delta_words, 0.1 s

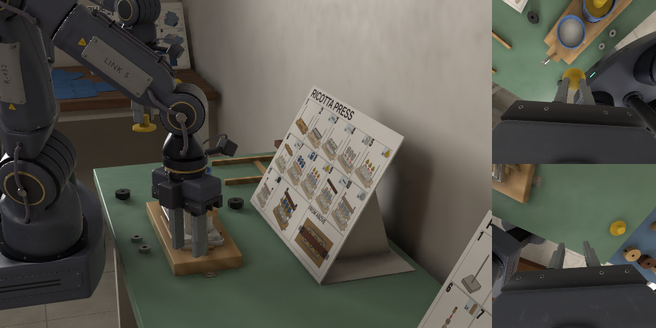R -94 510 1097, 0 100 1, 75 1 -66, 35. L -215 414 1525, 0 100 0, -56 0 -83, 20. Base. Camera 645, 0 32 95, 100 0 0

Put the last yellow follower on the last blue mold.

R right 33 down 18 near 42 cw 1 L right 37 down 1 near 31 tipaway 0 close 11 B500500500
